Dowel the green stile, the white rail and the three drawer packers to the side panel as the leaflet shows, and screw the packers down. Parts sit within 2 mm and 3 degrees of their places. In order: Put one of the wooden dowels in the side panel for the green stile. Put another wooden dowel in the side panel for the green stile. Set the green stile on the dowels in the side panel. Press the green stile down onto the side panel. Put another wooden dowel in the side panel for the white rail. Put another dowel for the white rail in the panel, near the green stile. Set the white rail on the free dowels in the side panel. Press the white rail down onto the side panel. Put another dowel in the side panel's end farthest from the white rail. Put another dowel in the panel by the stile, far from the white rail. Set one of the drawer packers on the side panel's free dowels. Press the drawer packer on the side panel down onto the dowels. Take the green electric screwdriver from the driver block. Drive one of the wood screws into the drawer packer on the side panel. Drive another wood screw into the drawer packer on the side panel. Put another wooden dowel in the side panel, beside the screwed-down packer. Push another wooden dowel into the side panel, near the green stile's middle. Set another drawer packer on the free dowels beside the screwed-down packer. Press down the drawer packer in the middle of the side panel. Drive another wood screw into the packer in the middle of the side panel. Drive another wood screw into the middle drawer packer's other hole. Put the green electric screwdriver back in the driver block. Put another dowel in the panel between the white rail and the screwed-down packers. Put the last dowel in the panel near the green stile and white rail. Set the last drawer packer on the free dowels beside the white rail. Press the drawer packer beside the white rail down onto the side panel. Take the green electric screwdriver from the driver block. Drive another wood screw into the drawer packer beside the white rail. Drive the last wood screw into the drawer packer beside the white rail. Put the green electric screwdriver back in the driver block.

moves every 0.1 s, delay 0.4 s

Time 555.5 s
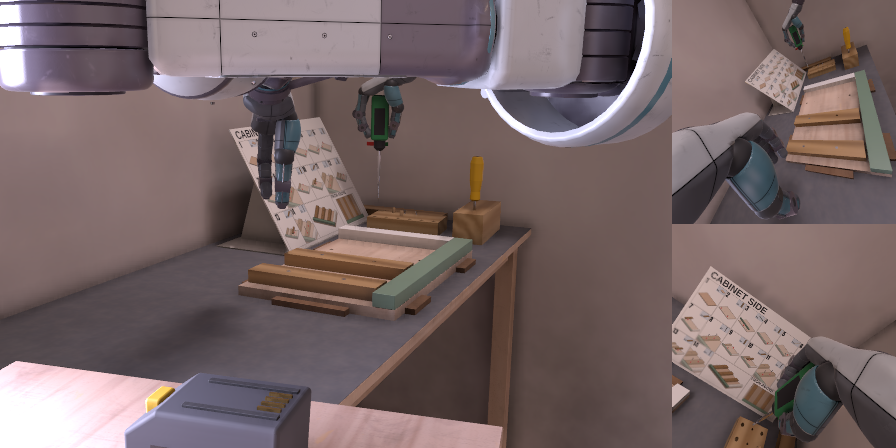C512 R527542705498600505410496544035t508527652i531579654m508587655e647479629 L480551537500600500520500402060t521482654i529402655m506402654e453494400

R495499431e510483496
R496500432e506486496
R495499432e501488497
R494497432e498488497
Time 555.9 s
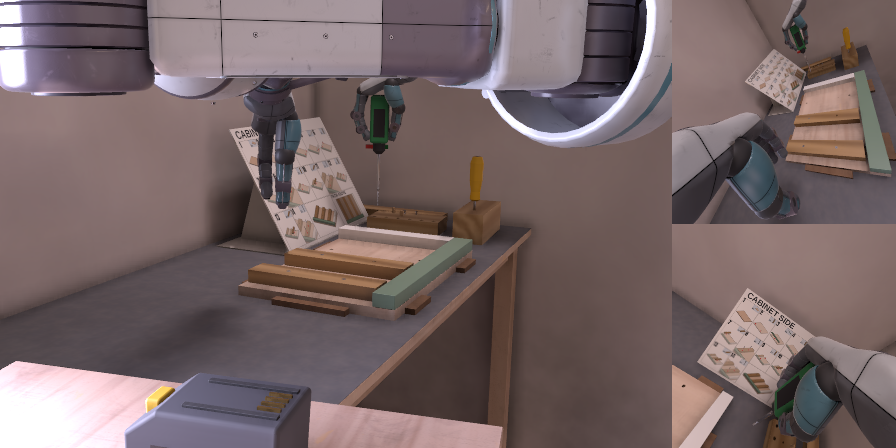C512 R525541676497600505410495544035t509527652i531579654m508587655e658469628 L481551537500600500520500402060t521482654i529402655m506402654e453494400

R494499431e495490498
R495500431e491490498
R495499432e486490498
R495499433e481490498
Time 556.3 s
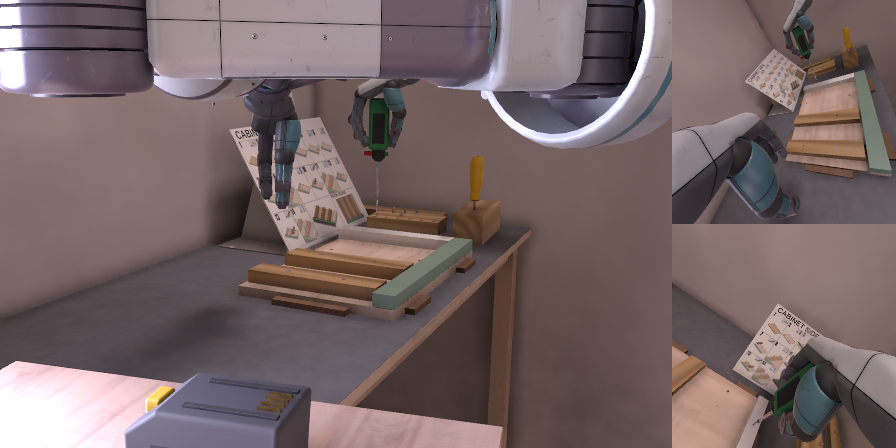C512 R523541648497600505410495544035t509527652i531579654m508587655e661463626 L480550537500600500520500402060t521482654i529402655m506402654e453494400

R495498432e476492498
R495500435e474491498
R496508449e474498499
R497512468e480502500
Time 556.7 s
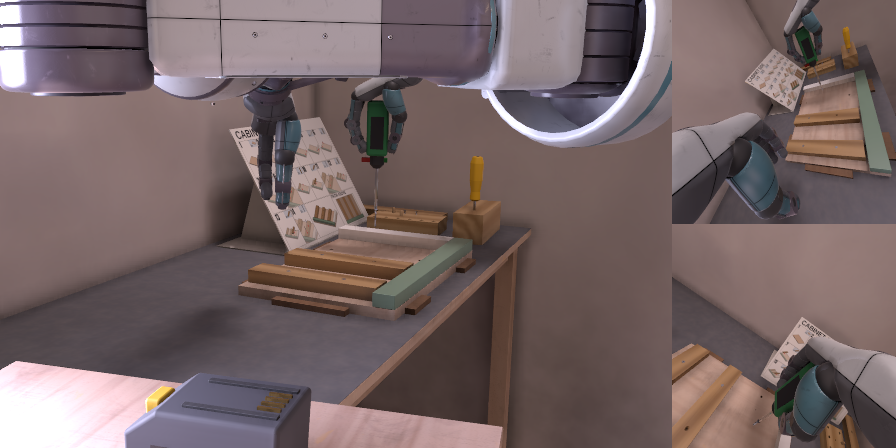C512 R521541620497600505410495544035t509527652i531579654m508587655e657459625 L481551537500600500520500402060t521482654i529402655m506402654e453494401

R500516485e488509502
R500511495e495506502
Re498503501
R500501500
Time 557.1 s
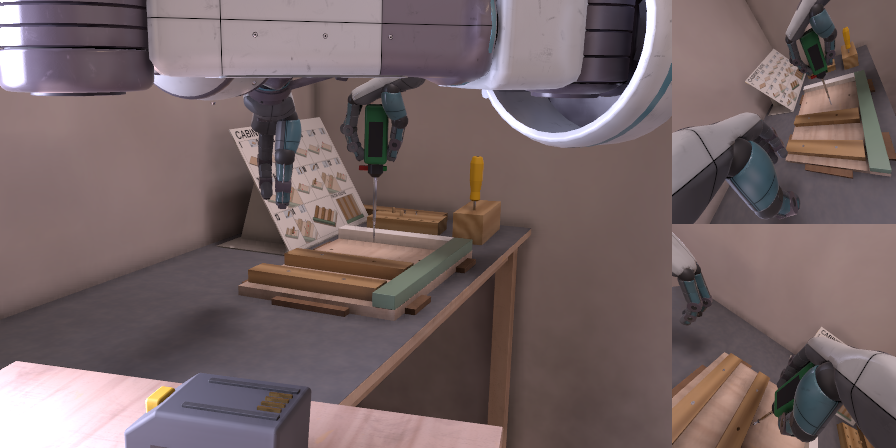C512 R519542594496600505410495544035t509527652i531579654m508587655e647456624 L480550537500600500520500402060t521482654i529402655m506402654e453494400

hold
hold
R501503500
R501507501
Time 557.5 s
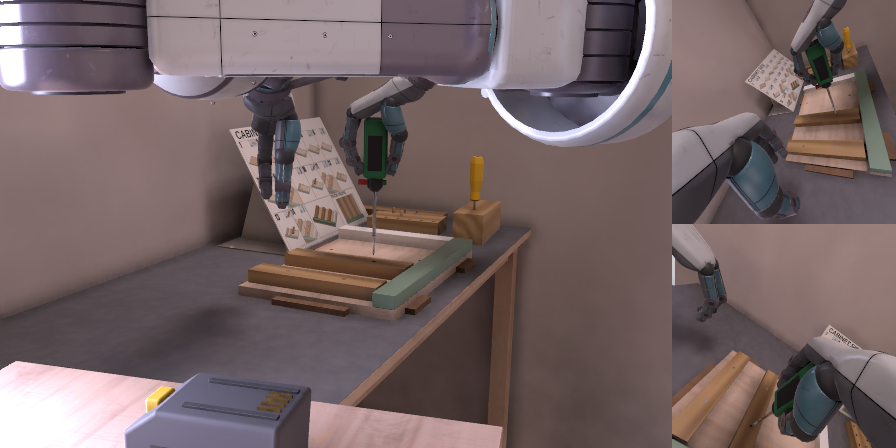C512 R519547590497600504410495544035t509527652i531579654m508587655e644459625 L480550537500600500520500402060t521482654i529402655m506402654e453494400

R501509500
R500506500
R500504500
R500503500
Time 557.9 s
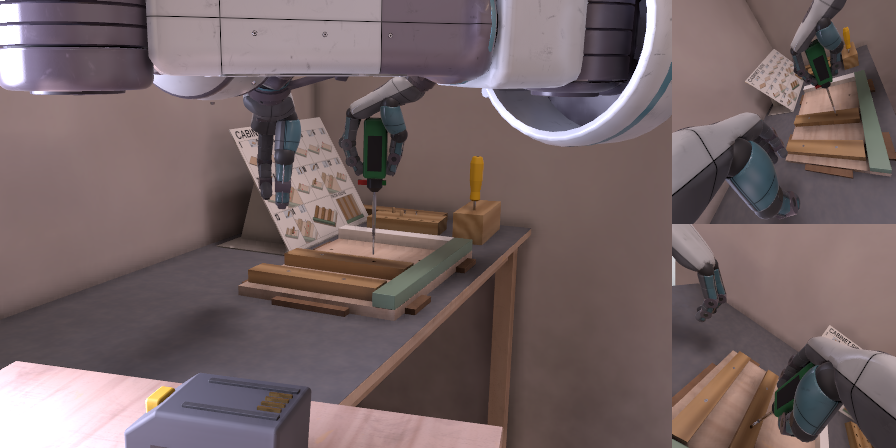C512 R519548590497600504410495544035t509527652i531579654m508587655e644459625 L480551537500600500520500402060t521482654i529402655m506402654e453494400

hold
hold
hold
R500506500e497502500
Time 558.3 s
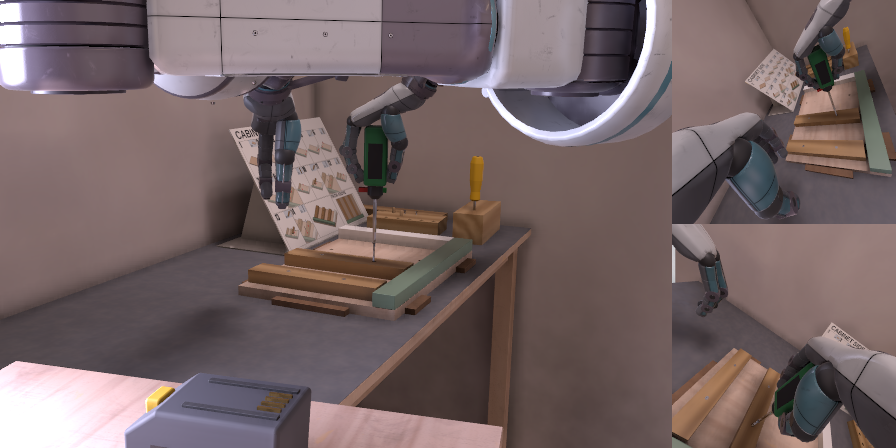C512 R519551590497600504410495544035t509527652i531579654m508587655e643462626 L480551537500600500520500402060t521482654i529402655m506402654e453494400

R500512500e494505500
R500516500e494508501 L500500500
R500514500
R501513499
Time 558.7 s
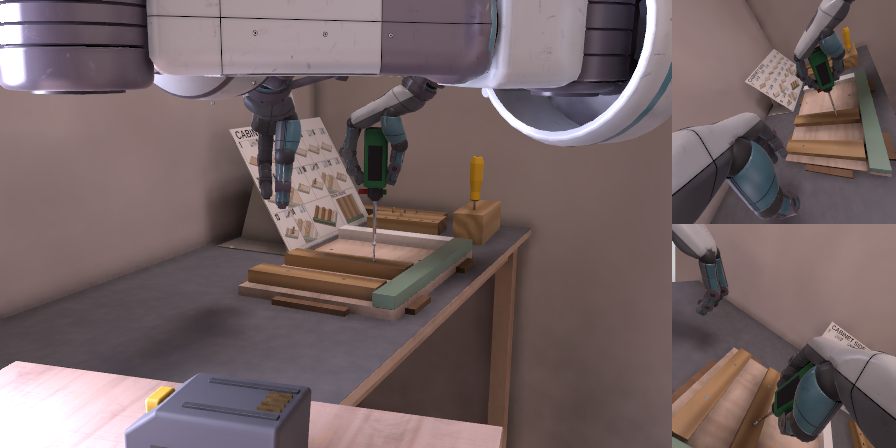C512 R519552590497600504410495544035t509527652i531579654m508587655e643462626 L480551537500600500520500402060t521482654i529402655m506402654e453494400

R501511499
R501512500
R501512501499501499500t516535491m498485495
R501512502
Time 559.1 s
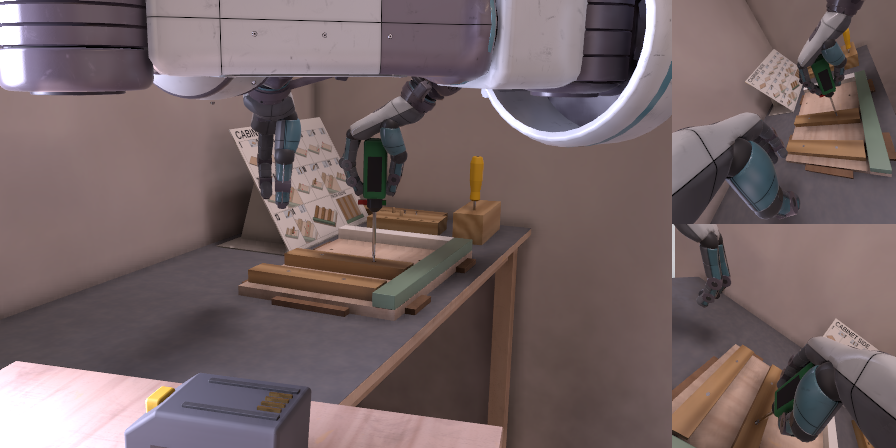C512 R518557590497600504410495544035t508527652i531579654m508587655e642465627 L480550537500600500520500402060t521482654i529402655m506402654e453494400

hold
R501513501
hold
hold
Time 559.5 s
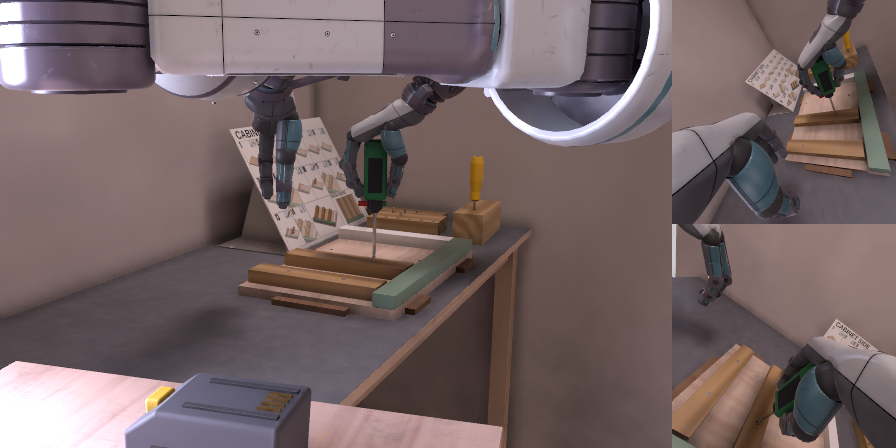C512 R519558589497600505410495544035t508527651i531578654m507587655e641466627 L481550536500600500520500402060t521482654i529402655m506402654e453494400

R500513502
hold
R501513502
hold
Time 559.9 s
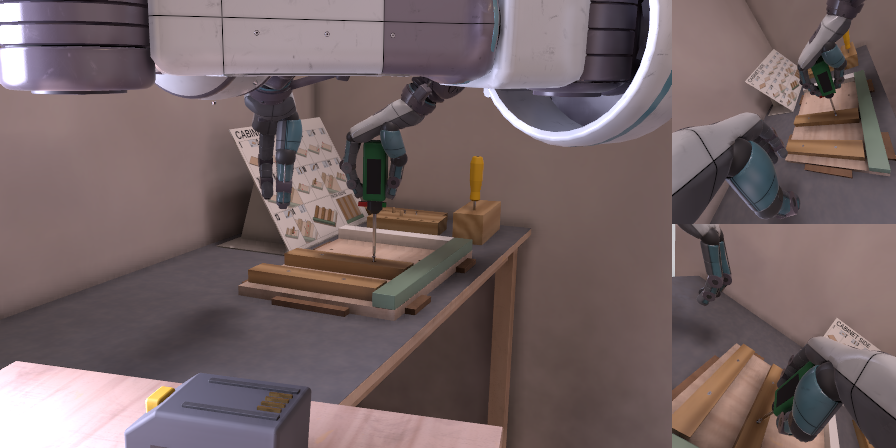C512 R519558589497600504410496544036t512527652i531580654m506587654e641466627 L481550536500600500520500402060t521482654i529402655m506402654e453494401

R501513502
hold
R501513501
R501513501
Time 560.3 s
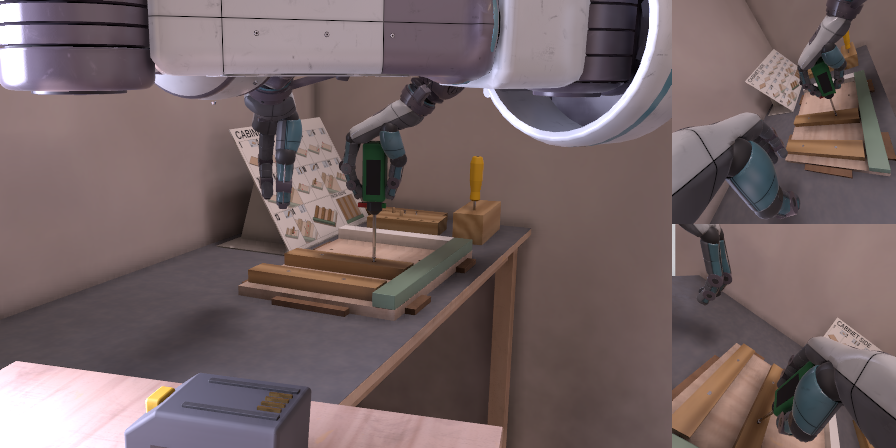C512 R519558589497600504410496544036t512527652i531580654m506587654e641466627 L481550536500600500520500402060t521482654i529402655m506402654e453494401

R501513501
R501513502
R501513502
R501513502
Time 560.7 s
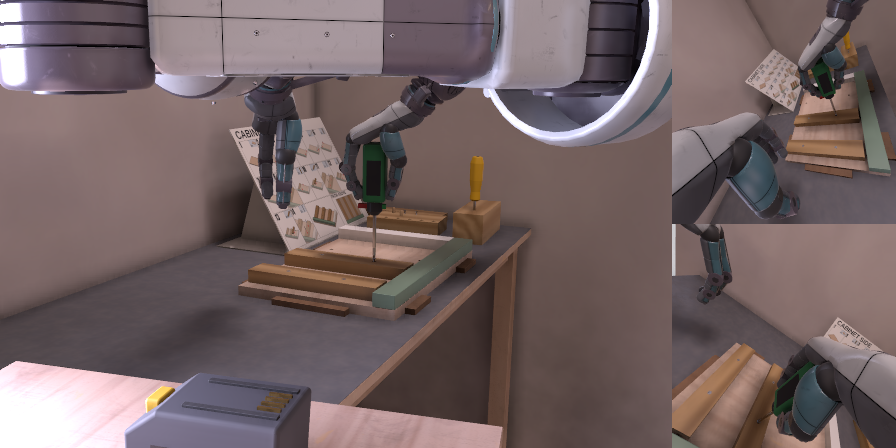C512 R519559589497600504410496544036t512527652i531580654m506587654e641466627 L481550536500600500520500402060t521482654i529402655m506402654e453494401

hold
R501513502
R501514502
hold
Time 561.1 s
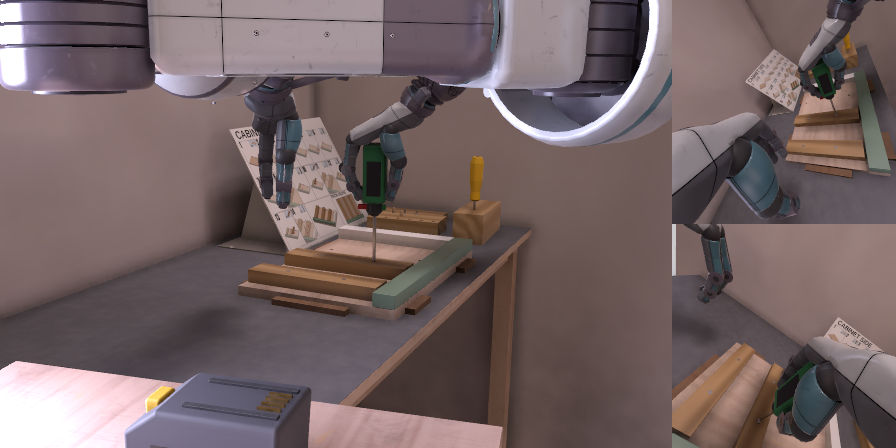C512 R519559589497600504410496543036t511527652i531579654m506587654e641467627 L481550536500600500520500402060t521482654i529402655m506402654e453494401

hold
R501514501
hold
hold
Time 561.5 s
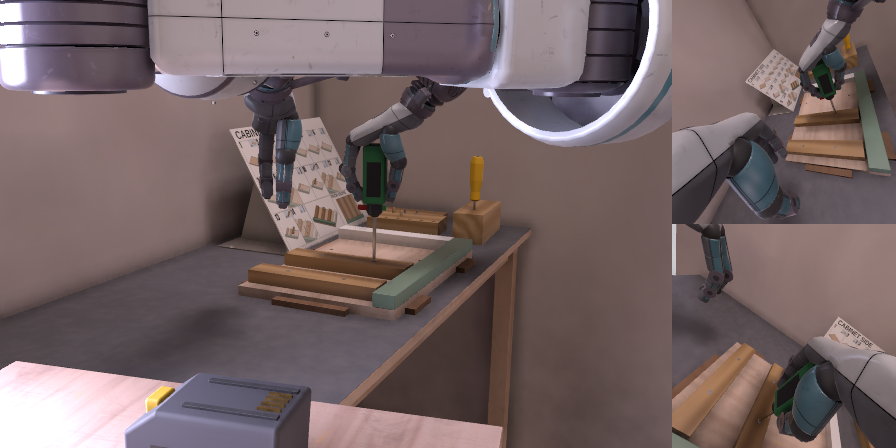C512 R519560589497600504410496543036t511527652i531579654m506587654e641467627 L481550536500600500520500402060t521482654i529402655m506402654e453494401

R501514502
hold
R501514502
hold
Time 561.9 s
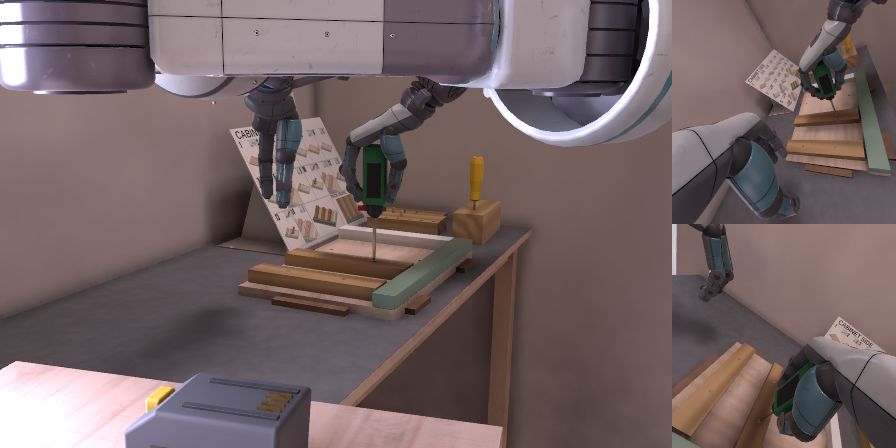C512 R519560589497600504410496543036t511527652i531579654m506587654e641467627 L481550536500600500520500402060t521482654i529402655m506402654e453494401

R501514502
hold
hold
hold
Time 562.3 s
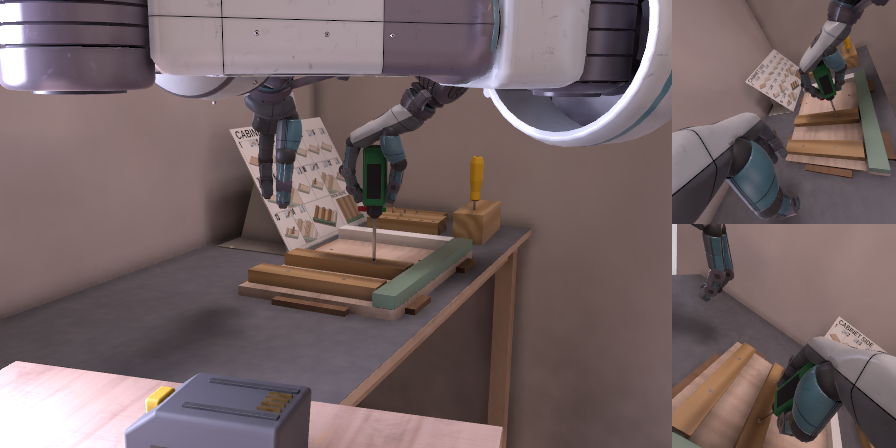C512 R519560589497600504410496543036t510527652i531579654m506587654e641468627 L481550536500600500520500402060t521482654i529402655m506402654e453494401

hold
hold
hold
hold
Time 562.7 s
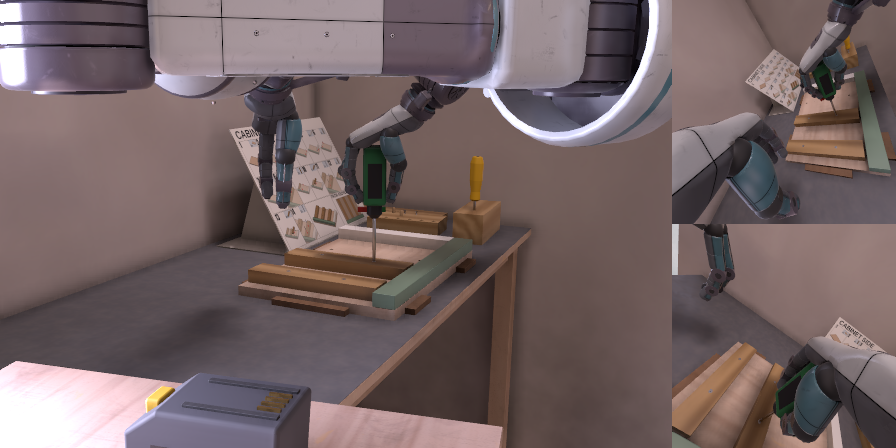C512 R518560589497600504410495542035t506528651i531578653m507589655e641468627 L481550536500600500520500402060t521482654i529402655m506402654e453494400

R501508502
R501503502
R501499501e499498499
R501495501e500492498
R501486500t511535491m500486496
R501478503t506536490i498480493
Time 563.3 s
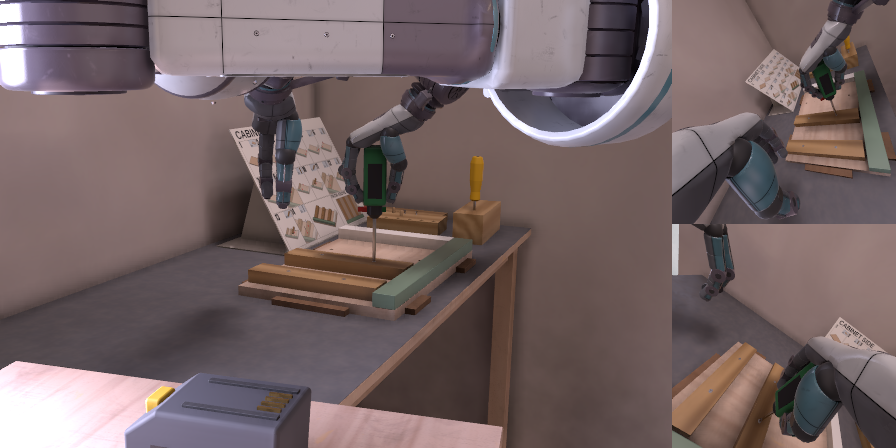C512 R519560589497600504410496543035t508528651i531578654m507588655e641468627 L481550536500600500520500402060t521482654i529402655m506402654e453494401

R507475520500502500500
R513478541500504500500t504535490e532490499
R518483556500505500500e539492497
R520488561500505500500t504535490e539498498
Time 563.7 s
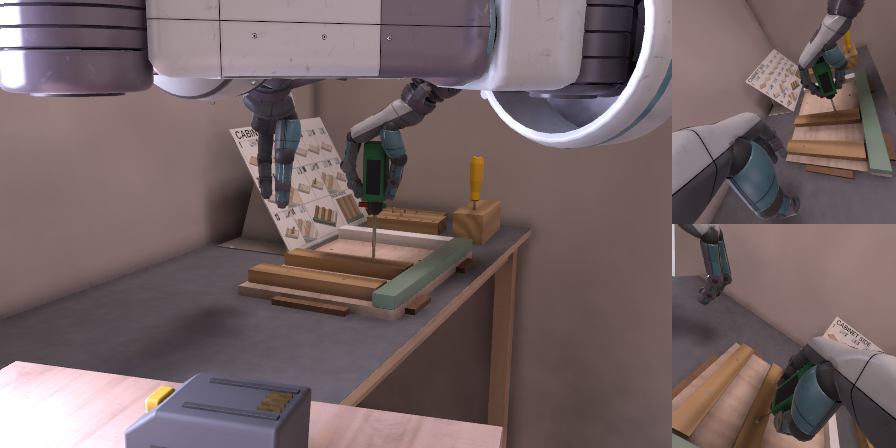C512 R519557590497600504410496544036t515527653i531581654m506586655e642465627 L480550537500600500520500402060t521482654i529402655m506402654e453494401

R521493562500505500500e535503498
R520492562500506500500e532501497
R521490561500506500500t504534490i500480493e529500496
R525493559500506500500e529503496
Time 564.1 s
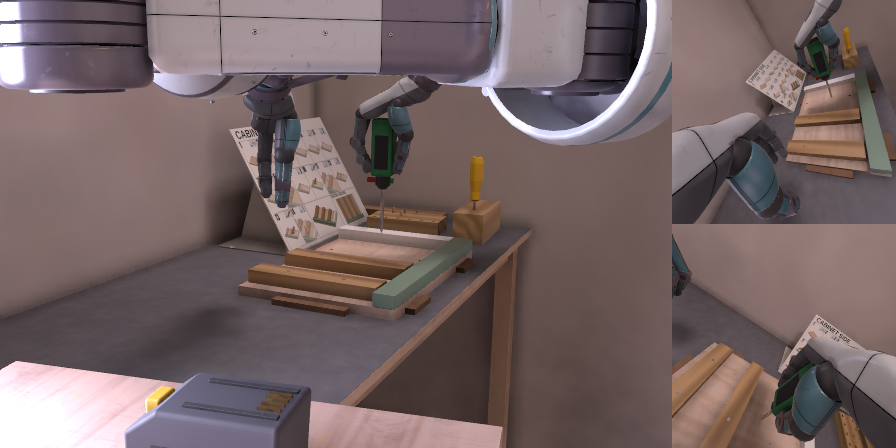C512 R524548607498600504413496549036t513527652i530581654m506586655e653461626 L481550537500600500520500402060t521482654i529402655m506402654e454494400

R528491558501505500500e528505496
R531491557501506500500t504534490m501486495e528503495
R534491555501506500500e529503494
R537494553501506500500e528506494
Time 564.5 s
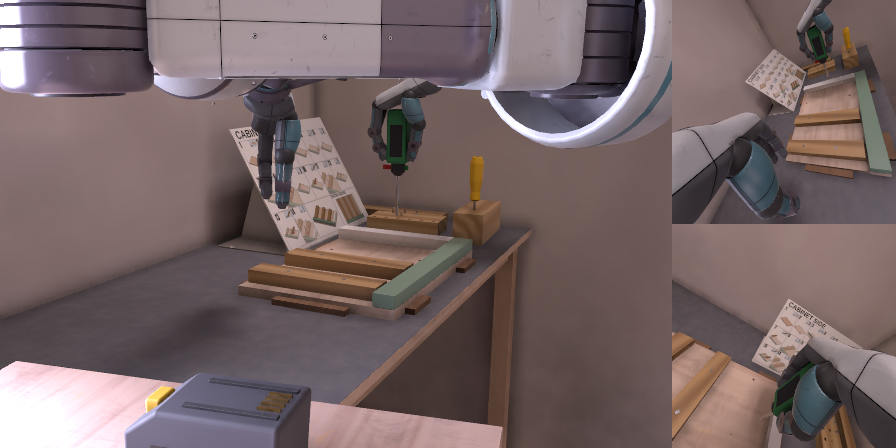C512 R533545633498600504417496555036t511527652i530580654m506587655e667462625 L480551537500600500520500402060t521482654i529402655m506402654e453494400

R539491551501506500500e530507493
R541490549501506500500e527507493
R544491546501505500500t506533491i499482493e527506492
R546493544501505500500e527506491
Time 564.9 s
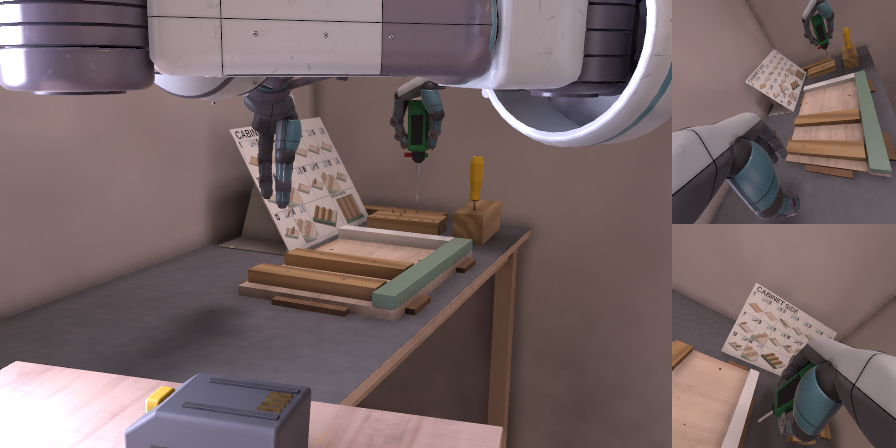C512 R547542656498600504422496562035t508528651i530580654m507588655e679463623 L481551537500600500520500402060t521482654i529402655m506402654e453494400

R548492544502506500500e528507490
R548495543501506500500e523509492
R546499542501505500500e520510493
R542511538501505499500e515510495
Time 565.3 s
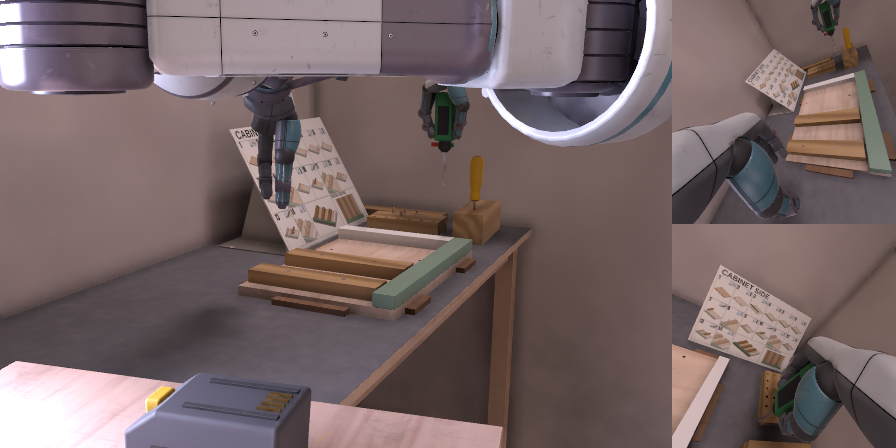C512 R564539677498600505427495568035t507528651i530579654m507588655e691466620 L480550537500600500520500402060t521482654i529402655m506402654e453494400

R529522526501504499500e509512498
R513524513e502509501
R504524503e499507502
R500512500
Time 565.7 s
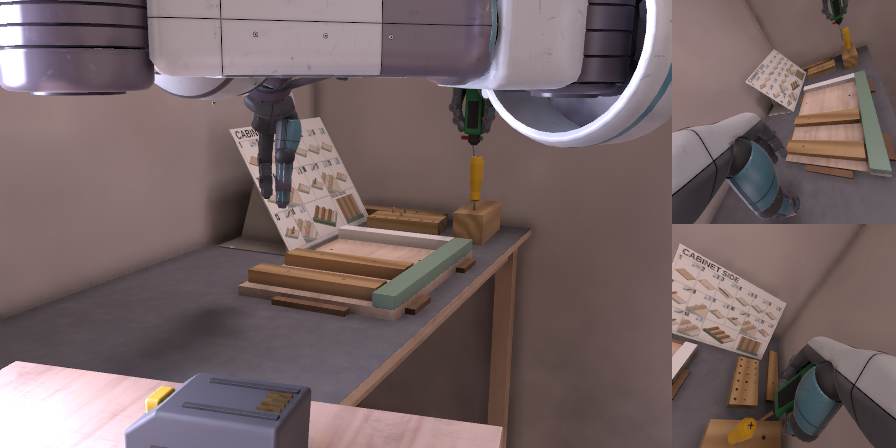C512 R584538695498600506432494573035t507528651i530579654m507588655e701470616 L481550537500600500520500402060t521482654i529402655m506402654e453494400

R499505499
R500502499
hold
Rt506533491
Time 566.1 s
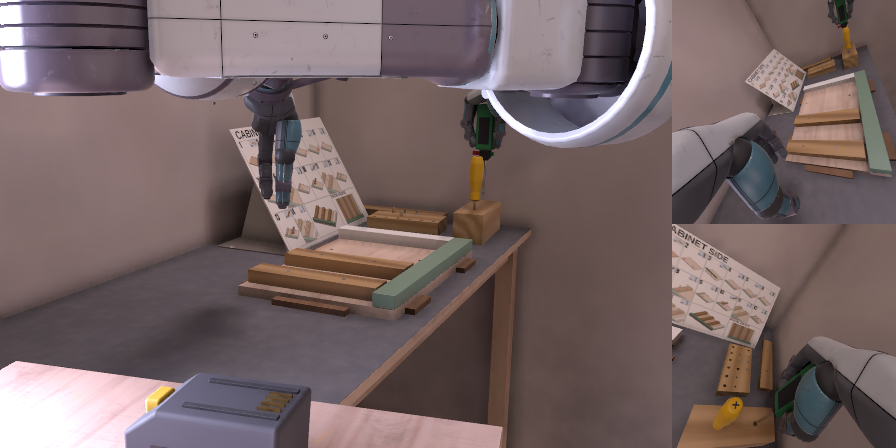C512 R590547700499600507434494575035t507528651i530579653m507588655e703474616 L480550537500600500520500402060t521482654i529402655m506402654e453494400

R500500500
R500504500500496500500
R500508500500492500500
R501511500
R501512500500497499500
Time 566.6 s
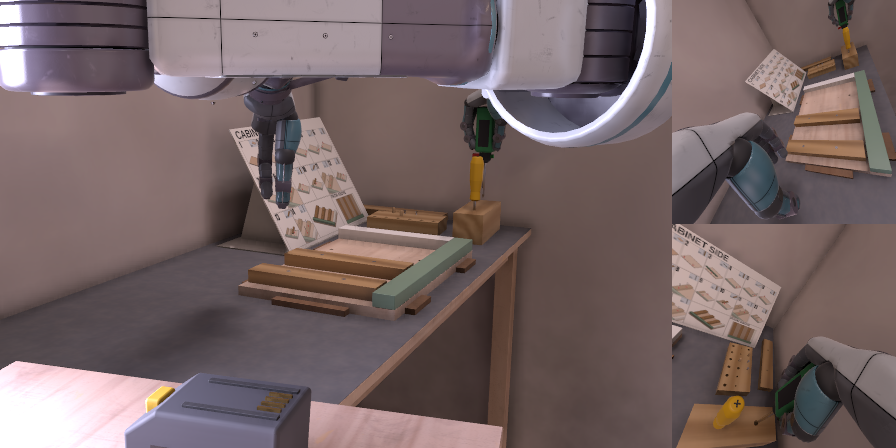C512 R590549700499600507434494575035t506528651i530579653m507588655e703475616 L481550537500600500520500402060t521482654i529402655m506402654e453494400

R500508499
hold
hold
hold
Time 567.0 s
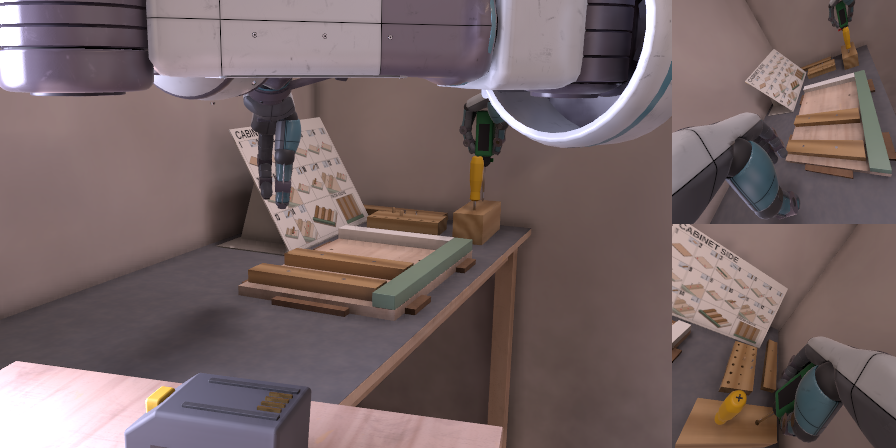C512 R590552700499600507429494570035t505528651i530579653m507588655e703476616 L481551537500600500520500402060t521482654i529402655m506402654e453494400

R500507500
R500516500e497503502
R500526500e496508503
R500528500e498515503
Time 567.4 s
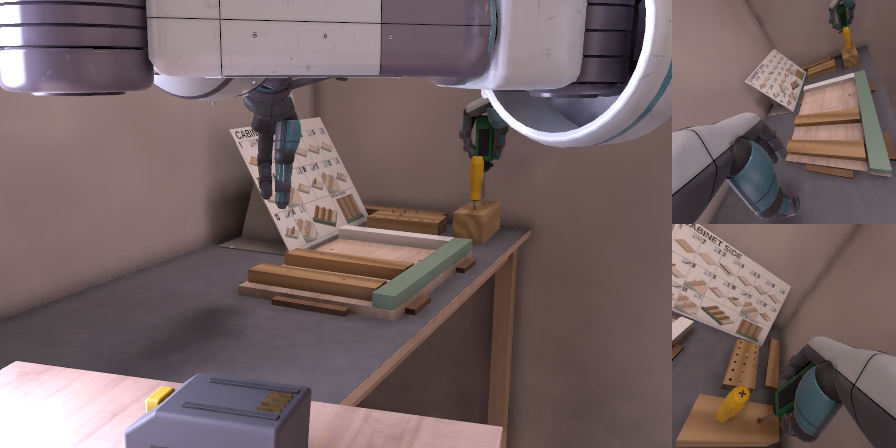C512 R590554700499600507428495569035t505528651i530579653m507588655e703477617 L480551537500600500520500402060t521482654i529402655m506402654e453494401

R501524500i500483494m499484494e500516502
R501516499e500509501
R501504500
hold
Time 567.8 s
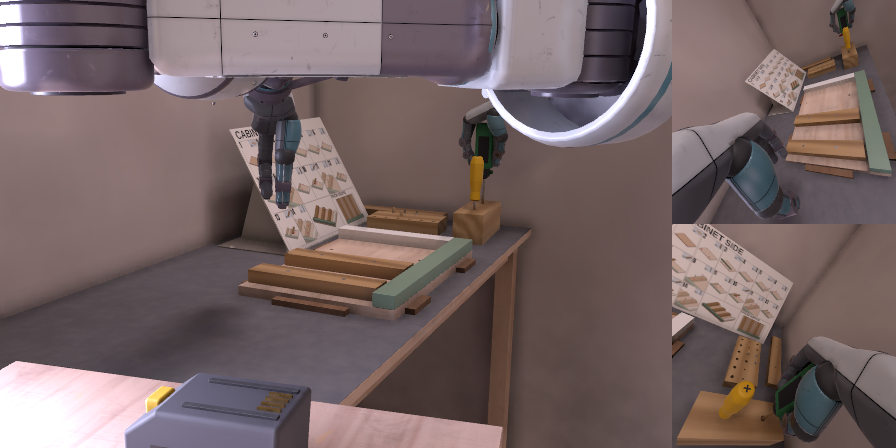C512 R590560700499600507428495569035t505528651i530579653m507588655e702479617 L481550537500600500520500402060t521482654i529402655m506402654e453494401

hold
hold
R500501500t506525495i499488496m500487496
R500502500t502508499i500496499m500496499
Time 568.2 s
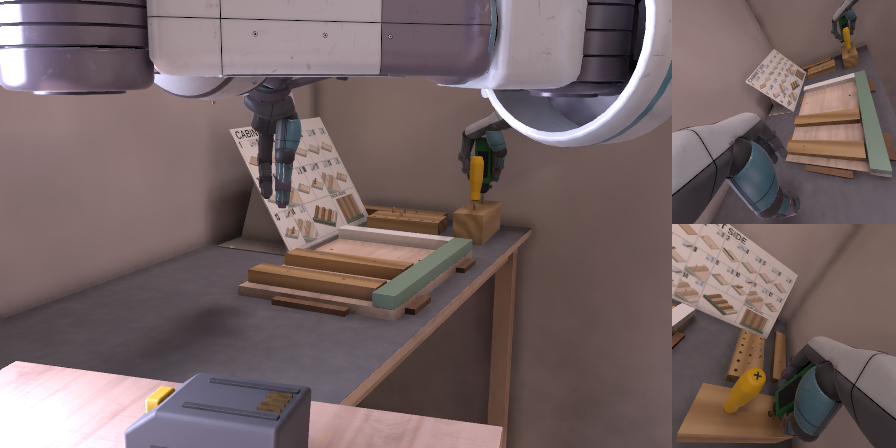C512 R590567700499600507428495569035t506528651i531579653m506588655e701483618 L481550537500600500520500402060t521482654i529402655m506402654e453494401

Rt499500500i500501500m500501500
Rt500500499
R500499499i500501500m500501500
Rt500500499m500501500
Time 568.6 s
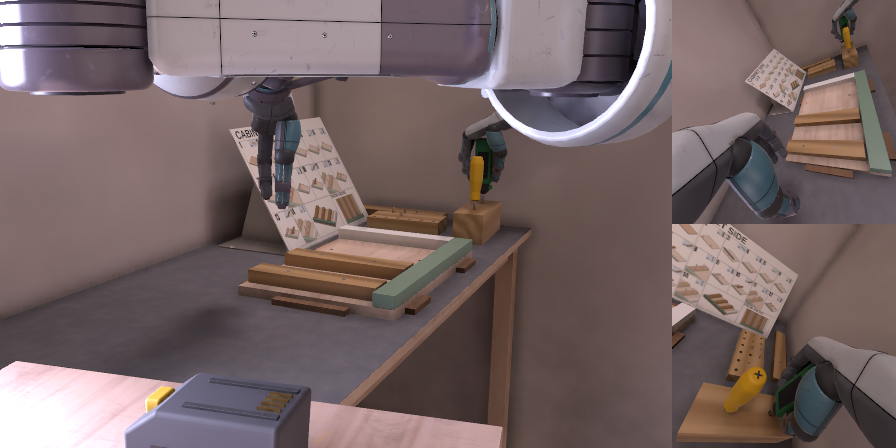C512 R590568700499600507428495569035t506528651i530579653m507588655e701483618 L480551537500600500520500402060t521482654i529402655m506402654e453494400

R500497500t500498500i500502500m500503500
R500494500t505495501i500510500m500506499
R500489500t511492502i500514500m500508499
R500485500t512492502i499515501m499509499
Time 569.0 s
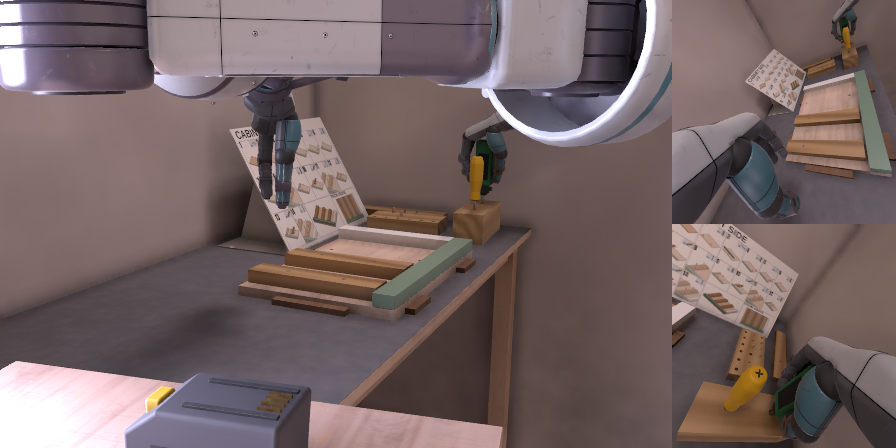C512 R590568700499600507428495569040t505526651i531581654m507590655e701483618 L481550537500600500520500402060t521482654i529402655m506402654e453494401

R500477500t509493502i499511501m499507500
R500471499t505496501m499503500
R500461500t503499500e505488496
R500456500m500499500e504485496
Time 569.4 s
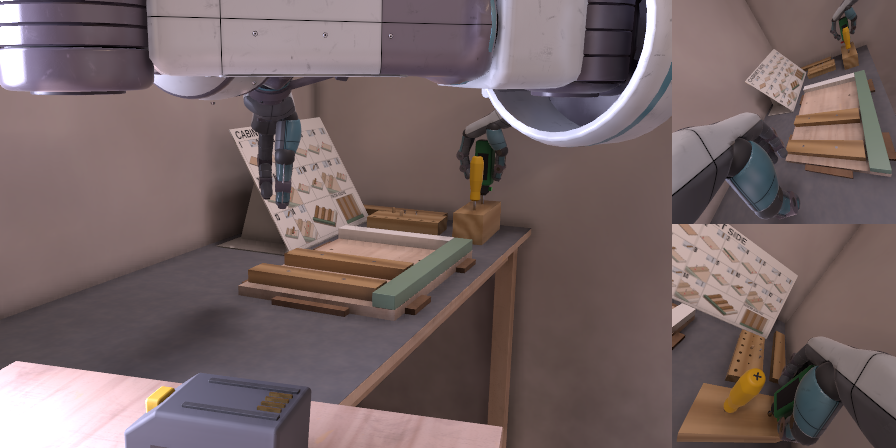C512 R590566700500600507428495569052t511521652i531590654m507596655e702483618 L481551537500600500520500402060t521482654i529402655m506402654e453494401

R500458500e502487497
R499467499e502491498
R499481500e501494499
hold
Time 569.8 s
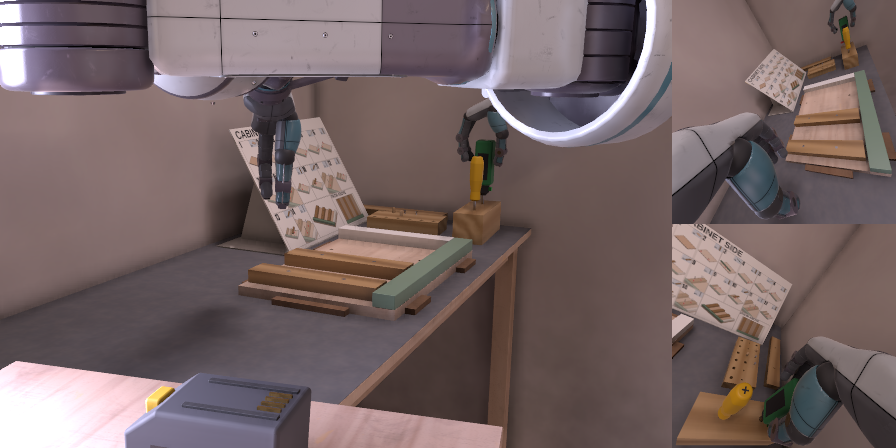C512 R590554700499600507428495569067t520514653i530601655m505602654e704480617 L481551537500600500520500402060t521482654i529402655m506402654e453494400

hold
hold
hold
hold
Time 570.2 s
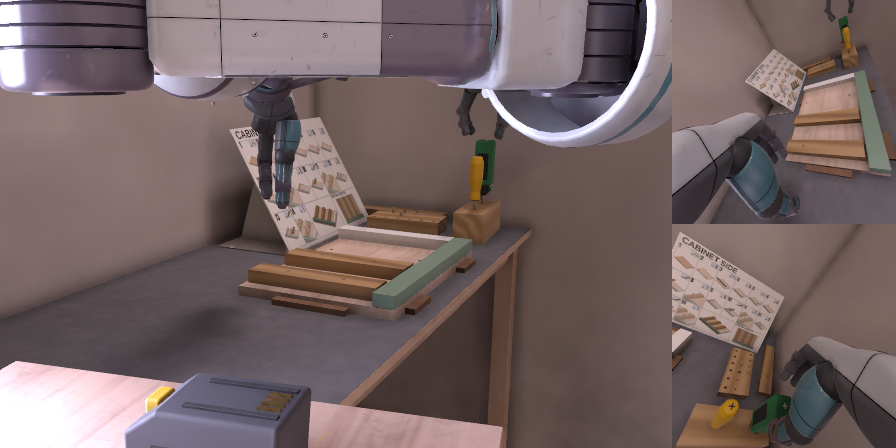C512 R590540700499600507428495569066t521515653i530601655m506601655e704476616 L481551537500600500520500402060t521482654i529402655m506402654e453494400

Rt501499500i500502500m500499500
Rt500493501i498509501m500488497
Rt500483501i495516501m501464475
Rt501480500i493522498m502458453
Rt501480498i494519497m503471448
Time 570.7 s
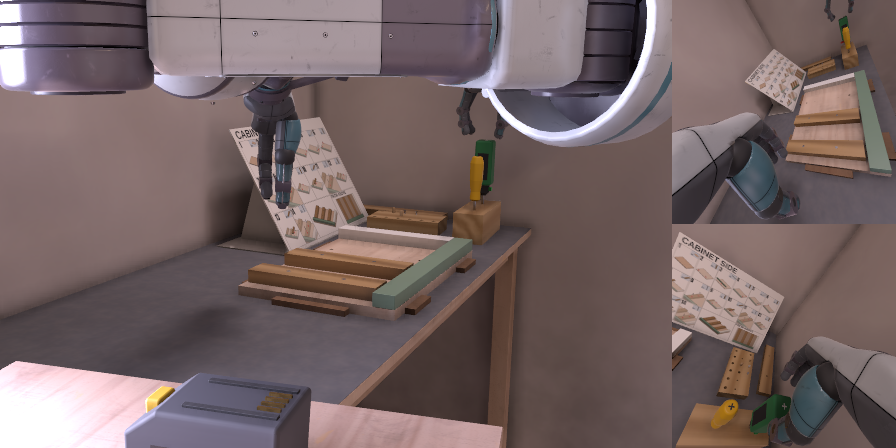C512 R590540700499600507428495569066t521515653i530601655m506601655e704475616 L481550537500600500520500402060t521482654i529402655m506402654e453494401

Rm502489467
Rt500493499m501498487
Rm500500495
hold
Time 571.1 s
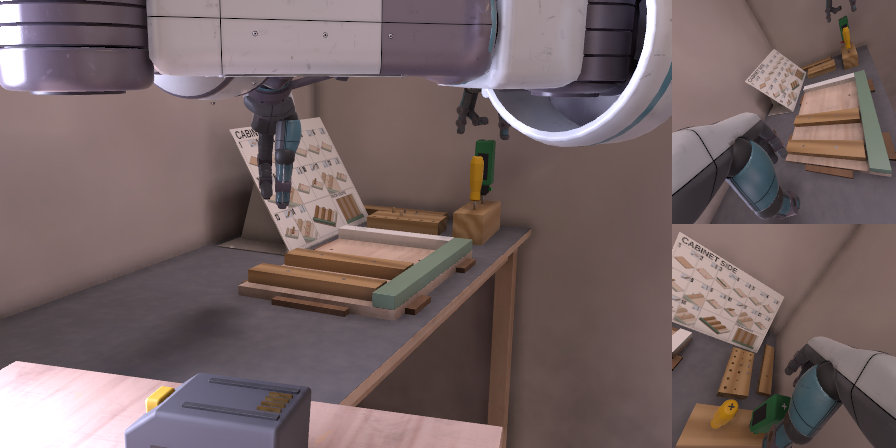C512 R590540700500600507428495569074t521496654i524622655m507559617e704475616 L481551537500600500520500402060t521482654i529402655m506402654e453494401

R496503502500503501500t500508501i500490502
R487509505500508501500t500512502i500486502
R474518509499514500500t500513501i500486501
R462526514499521500500t500512500i500489500
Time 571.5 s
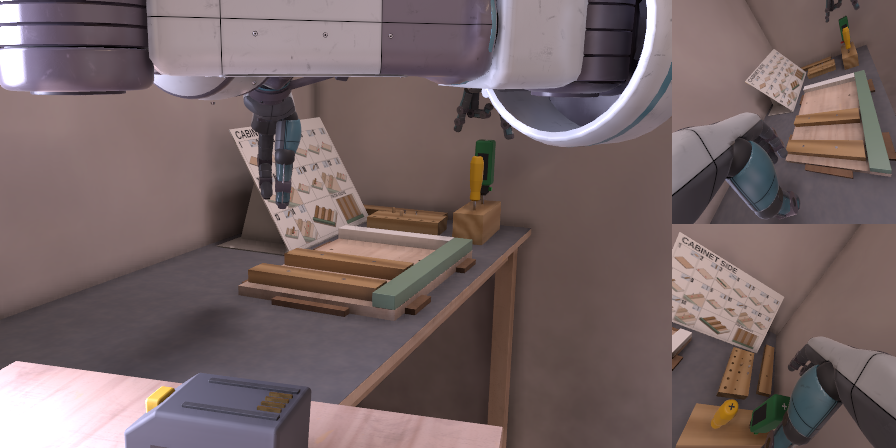C512 R590540700500600507428495569086t522486652i522630653m509555594e704475616 L481550537500600500520500402060t521482654i529402655m506402654e453494401

R454531517499525500500t500511500i500490500e441497522
R452533518499526500500t500510500i500490497e434499521
R452532517499527500500t500510496i501490491e429501518
R453533517500527500500t501511489i502490486
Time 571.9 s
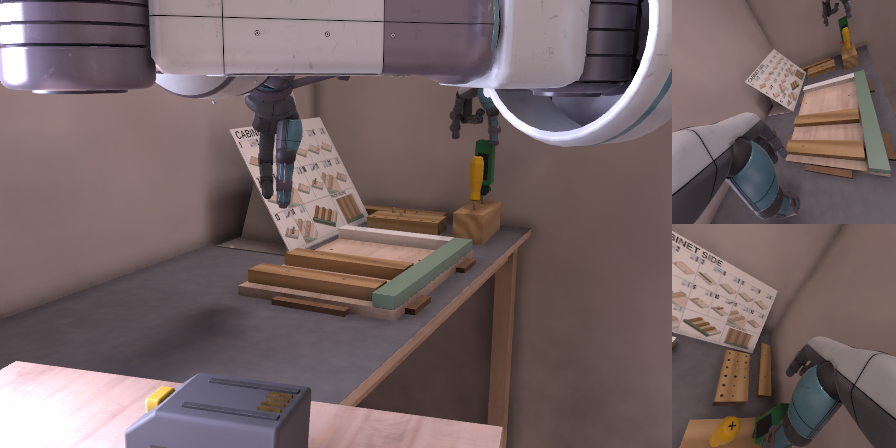C512 R583545703499600506439495579064t522500653i522614655m508555593e699475618 L481550537500600500520500402060t521482654i529402655m506402654e453494401

R453531517501527500500t502510484i503491484
R453533517500526500500t502507486i502491490
R456537516500524500500t501507490i501491495e423524501
R463544513500521500500t500508495i501491499e428529497
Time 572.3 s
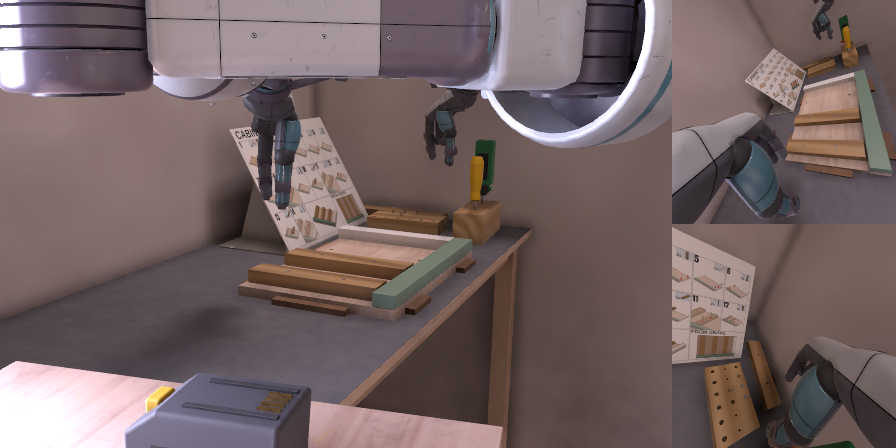C512 R564559710500600502472498596043t522514651i522599648m508555593e673475627 L480551537500600500520500402060t521482654i529402655m506402654e453494401

R474543509501515500500t500510498i501490500
R486536505502508500500i501495500
R495525503502504500500t500506500i501495500
R499517501t500507500
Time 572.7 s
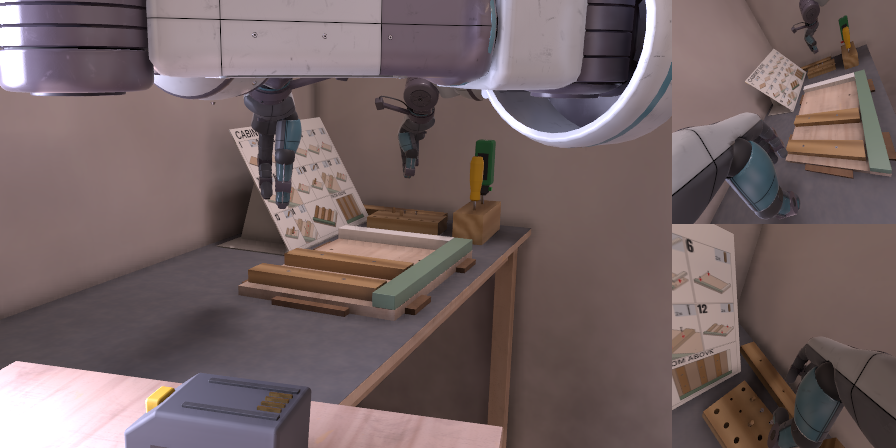C512 R545573716500600500507500600026t524525634i525587635m508555593e641483630 L480551537500600500520500402060t521482654i529402655m506402654e453494401

R500510500t500497499i500498499
Rt500504498i501491497m500500497
Rt500499500i500499500m500499500
Rt500502501m500500501
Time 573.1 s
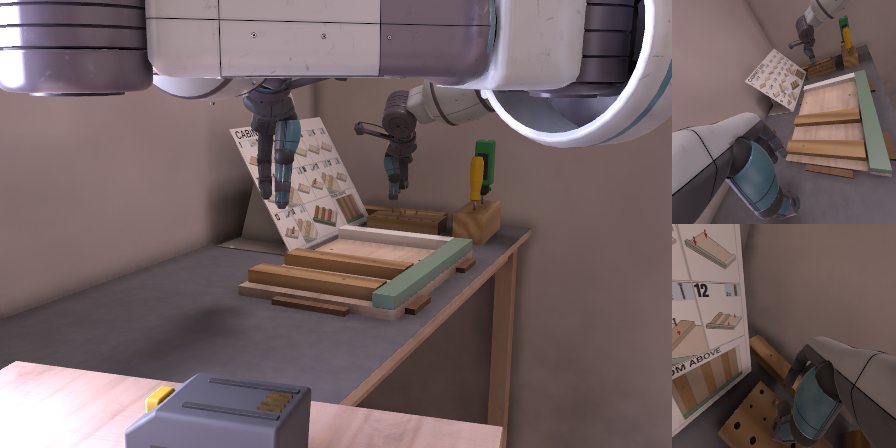C512 R540587718500600500519500598012t524535633i526579635m508555593e625494628 L481550537500600500520500402060t521482654i529402655m506402654e453494401

R500500500t500502501i499504502m500500502
R500503500t500503499i500497499m500500499
R500509500t501509496i502490496m500500496
R499513500t500501500i500500501m500500501
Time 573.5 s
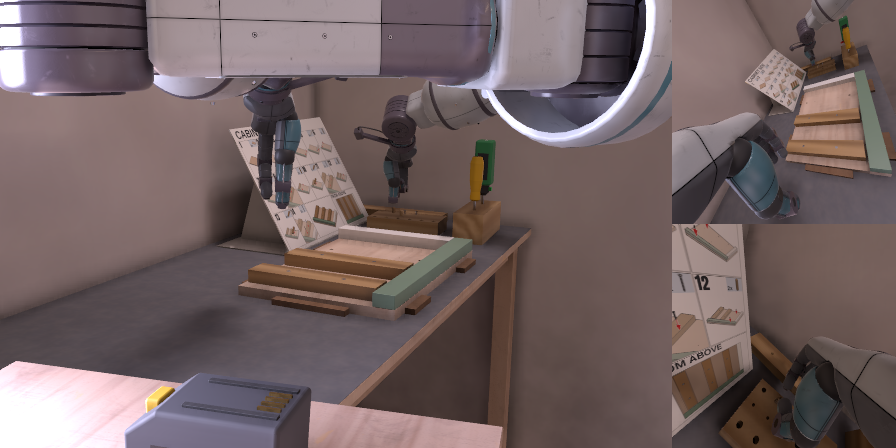C512 R540589718500600501519499598007t524537633i527574634m508554592e625496628 L480551537500600500520500402060t521482654i529402655m506402654e453494401

R499513500i499505502m500500502e495505499
R500508500
R501502500500500500500
hold
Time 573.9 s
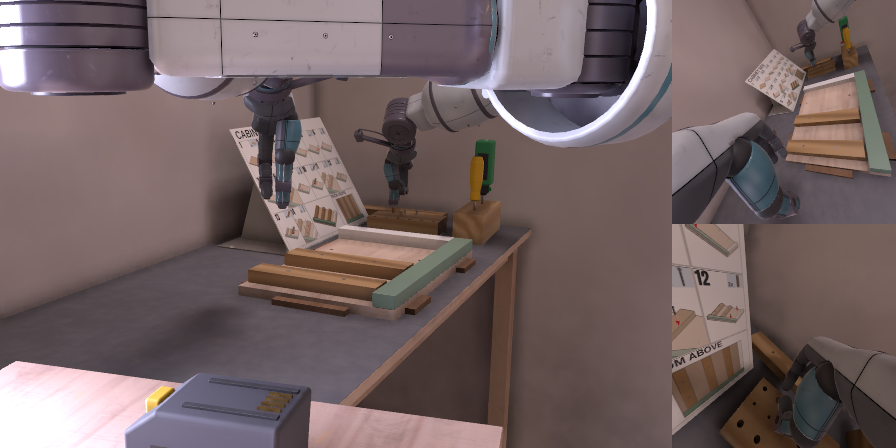C512 R540591718500600501519499598000t525542631i528570633m508554590e624497628 L481550537500600500520500402060t521482654i529402655m506402654e453494401

hold
hold
Rt500505500i501496500
R500500501t500506500i501495500
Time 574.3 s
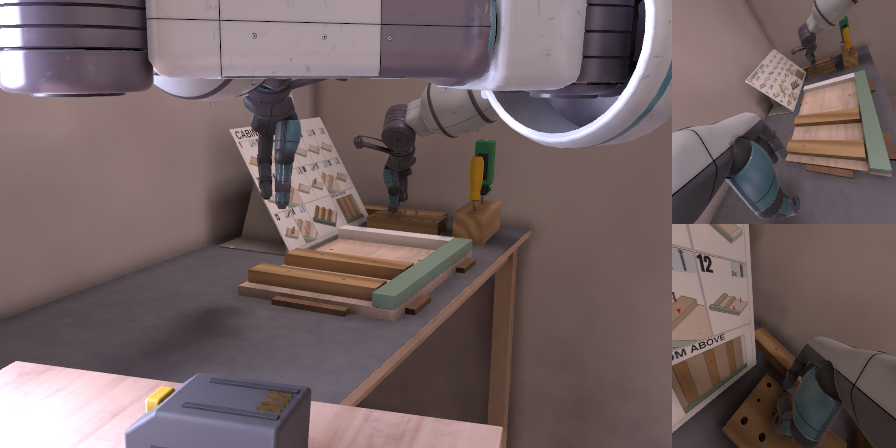C512 R539594718500600501519499598006t524539633i526577635m508554593e623498628 L480550537500600500520500402060t521482654i529402655m506402654e453494401

Ri501495500
Rt500503500i500495500
Rt500502500i500495500
Rt500503500i501495500
Rt500504500i501496500
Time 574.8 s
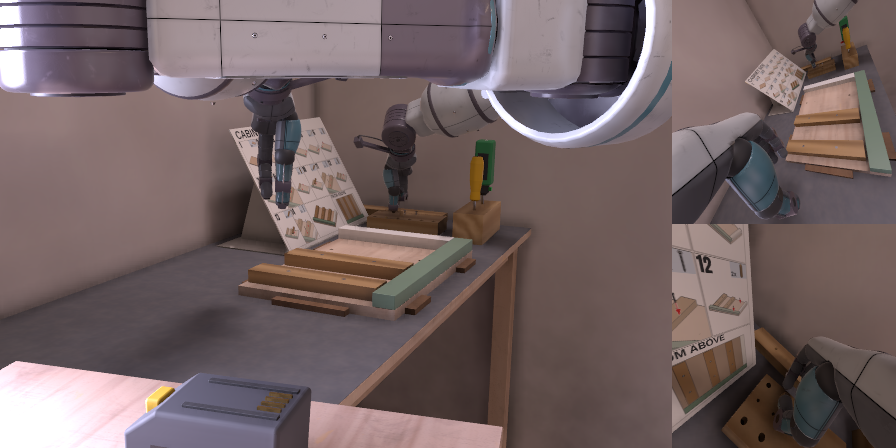C512 R540594718500600501519499598000t524543633i527574635m508554593e623498628 L480551537500600500520500402060t521482654i529402655m506402654e453494400

Rt500500499i500499499
Rt500502498i500497498m500500497
Rm500499496
Rt501504498i501496498m500500496
